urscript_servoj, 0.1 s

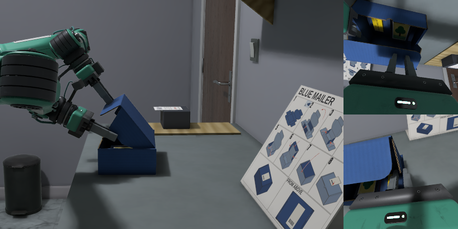R joints 96 32 -109 131 -158 94 109, 572 -100 971, 90 -5 -44, -5 -100 1, 14. L joints 102 31 -89 122 65 -89 89, 557 60 1047, 61 -3 -79, 5 100 0, 22. Torso joints 573. Base. Camera 595 -1290 1255, 11 98 -19, 99 -11 2
servoj([1.6731, 0.5538, -1.8980, 2.2866, -2.7639, 1.6480, 1.8946]) # right
rq_move(223) # right
servoj([1.7806, 0.5370, -1.5566, 2.1353, 1.1267, -1.5614, 1.5470]) # left
rq_move(205) # left
set_torso([0.573])
set_base([0.000, 0.000, 0.0000])

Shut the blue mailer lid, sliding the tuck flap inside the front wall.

servoj([1.6984, 0.6145, -1.8365, 2.3251, -2.5794, 1.6081, 1.8404]) # right
servoj([1.7790, 0.5361, -1.5587, 2.1349, 1.1239, -1.5607, 1.5478]) # left
